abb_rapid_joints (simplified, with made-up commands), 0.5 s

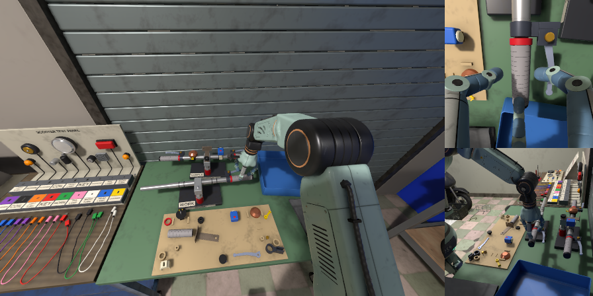R joints -5 36 82 11 55 23, 555 89 151, -2 16 -99, 91 -40 -9, 50, tips 0 -33 146, 29 16 146, -29 17 146. Torso joints 279. Base. Camera 58 207 740, 77 -2 -64, -3 -100 0
MoveAbsJ [-4.9,35.8,82.3,10.5,55.3,22.7], v10, fine, tool0;
g_MoveTo 50.4;
Set_thumb [0.0,-33.2,146.4];
Set_index [28.5,16.4,146.5];
Set_middle [-29.0,16.9,146.3];
Set_torso [279.0];
Set_base [0.0,0.0,0.0];

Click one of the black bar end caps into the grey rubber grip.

MoveAbsJ [-3.4,35.2,84.5,19.6,53.6,17.7], v80, fine, tool0;
g_MoveTo 51.4;
Set_thumb [0.0,-33.4,146.5];
Set_index [29.5,17.4,146.5];
Set_middle [-28.9,16.8,146.3];
Set_base [0.0,0.1,0.0];
